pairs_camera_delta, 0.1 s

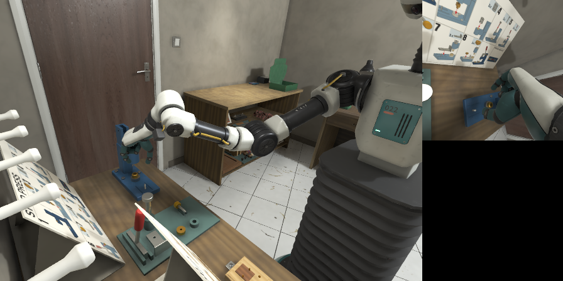R -235 64 714, -9 79 60, -99 -4 -9, 28, tips 15 17 124, 15 76 125, 7 44 74, -10 40 66, -22 39 60. Base. Camera 559, 7 -90 -42

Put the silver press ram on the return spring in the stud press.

position x=+24 y=+32 z=-39 rotation rx=-1.6 ry=+7.9 rz=+3.0 grip=-1 thumb thumb_x=+0 thumb_y=+1 thumb_z=+0 index index_x=+0 index_y=+0 index_z=+0 middle middle_x=+0 middle_y=+0 middle_z=+0 ring ring_x=+0 ring_y=+0 ring_z=+0 little little_x=+0 little_y=+0 little_z=+0 | base forward=+0 left=+0 turn_left=+0.0
